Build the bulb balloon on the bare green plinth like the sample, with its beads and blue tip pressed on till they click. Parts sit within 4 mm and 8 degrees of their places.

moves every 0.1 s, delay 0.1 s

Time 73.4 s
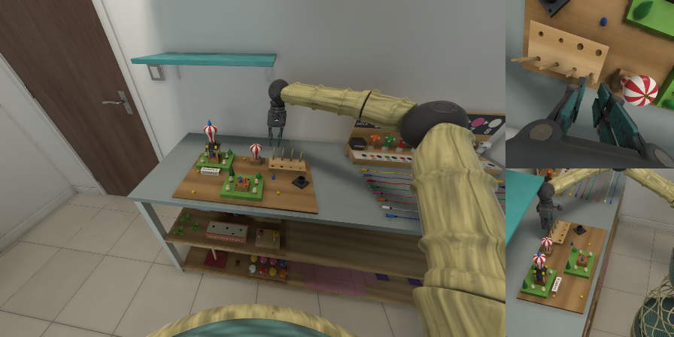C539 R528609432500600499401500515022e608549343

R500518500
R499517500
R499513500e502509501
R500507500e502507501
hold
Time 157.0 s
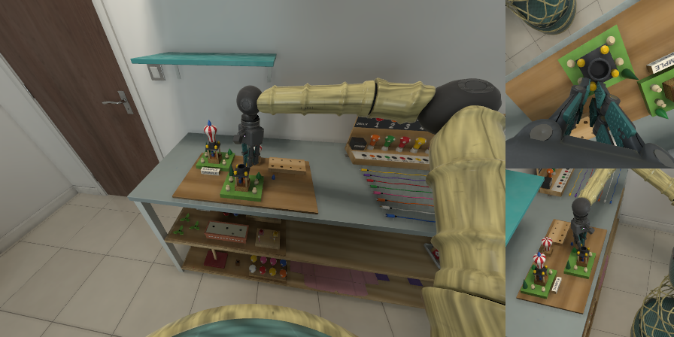C539 R499604385500600499441501581012e609536338

R500505500
R500504500
R499504500
R499504499
R500505499
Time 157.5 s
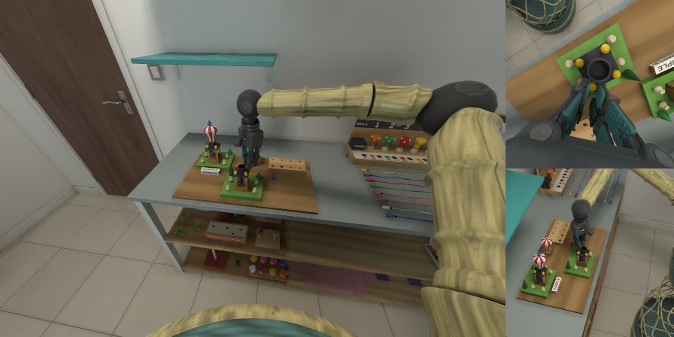C539 R499607385500600499441501581012e609537339

R500505500
R500506500
R500508500
R500509500
R500500501
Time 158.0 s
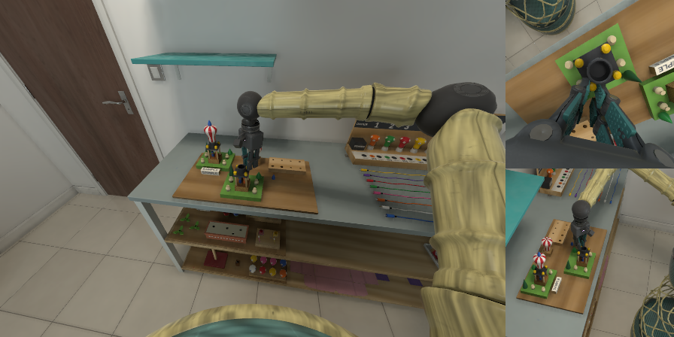C539 R499608385499600499441500581012e609538339

hold
hold
hold
hold
hold
R500500500500500500510
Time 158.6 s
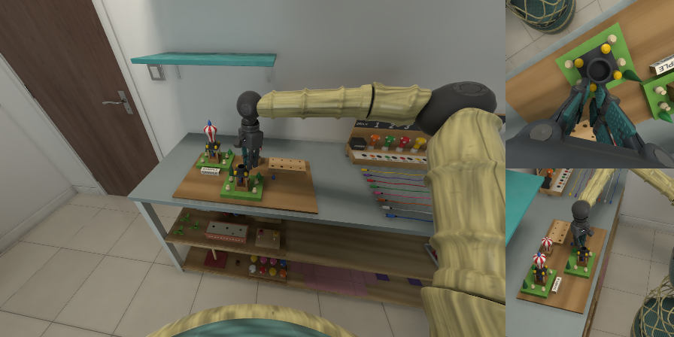C539 R499607385500600499441500581012e608538339

hold
hold
hold
R500497499
R500494499
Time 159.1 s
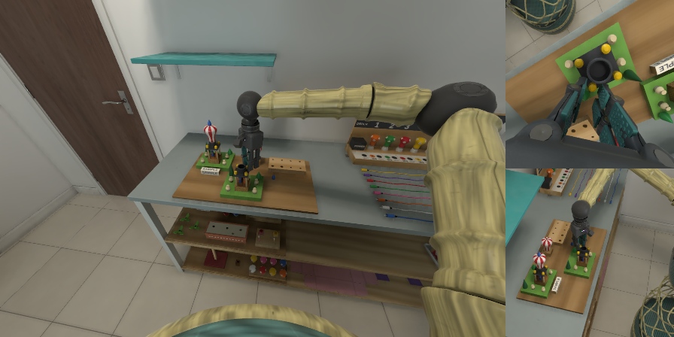C539 R499607385500600499441500581022e609538339

R500490500
R499489500
R499491500
hold
R500499500
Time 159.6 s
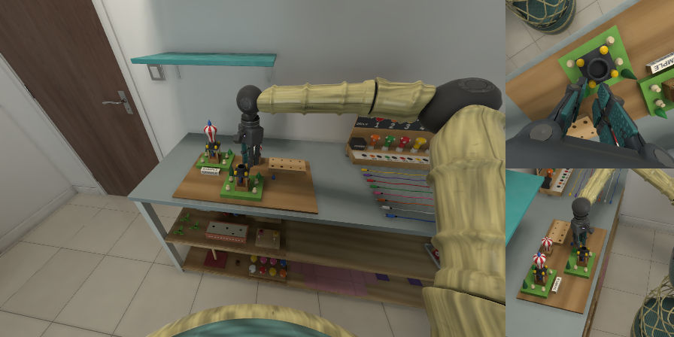C539 R499603385500600499441500581022e609536338

R500500500500500500478
hold
hold
hold
hold
